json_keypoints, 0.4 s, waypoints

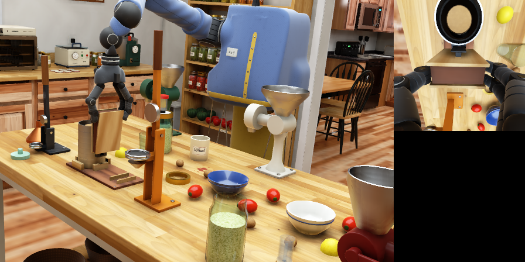R 982 -45 219, 0 0 -100, -98 21 0, 88, tips 0 -57 176, 15 51 178, -15 55 178. Base. Camera 2102 1063 591, -81 -53 -25, -57 82 8
{"arm": {"points": [982.5, -44.8, 338.7, 1035.1, -56.6, 218.7, 929.6, -33.9, 218.7], "thumb": [0.0, -57.1, 176.5], "index": [15.2, 51.2, 178.0], "middle": [-15.2, 55.5, 177.8]}, "base": [0.0, 0.0, 0.000]}

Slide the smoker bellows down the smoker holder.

{"arm": {"points": [982.6, -45.0, 315.1, 1027.9, -55.7, 195.1, 936.9, -36.2, 195.1], "thumb": [0.0, -24.8, 171.7], "index": [15.2, 27.3, 174.9], "middle": [-15.2, 27.5, 174.8]}, "base": [-0.1, 0.1, 0.000]}
